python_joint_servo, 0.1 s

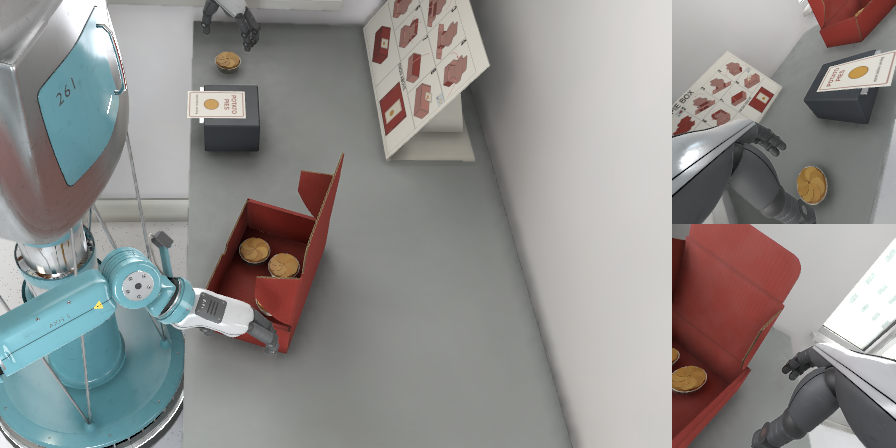R joints 7 44 -36 123 5 -59 60, 419 -201 916, 17 17 -97, 98 -3 17, 84, tips 15 -3 125, 21 97 125, 4 96 125. L joints -46 28 44 106 76 -54 -49, 188 515 866, -1 0 -100, -99 17 1, 84, tips 15 3 124, 21 -96 126, 4 -96 126. Torso joints 407. Base. Camera 567 -756 1956, -4 61 -79, 97 20 11
right.servo_j([0.130, 0.774, -0.630, 2.148, 0.082, -1.033, 1.045])
right.gripper.move(0.084)
right.move_thumb(0.015, -0.003, 0.125)
right.move_index(0.021, 0.097, 0.125)
right.move_middle(0.004, 0.096, 0.125)
left.servo_j([-0.803, 0.488, 0.774, 1.849, 1.330, -0.934, -0.852])
left.gripper.move(0.084)
left.move_thumb(0.015, 0.003, 0.124)
left.move_index(0.021, -0.096, 0.126)
left.move_middle(0.004, -0.096, 0.126)
torso.move(0.407)
base.move(0.000, 0.000, 0.000)

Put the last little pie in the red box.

right.move_thumb(0.015, -0.002, 0.125)
left.servo_j([-0.795, 0.484, 0.763, 1.837, 1.328, -0.927, -0.863])
left.gripper.move(0.081)
left.move_thumb(0.015, 0.000, 0.124)
left.move_index(0.021, -0.095, 0.126)
left.move_middle(0.004, -0.093, 0.125)
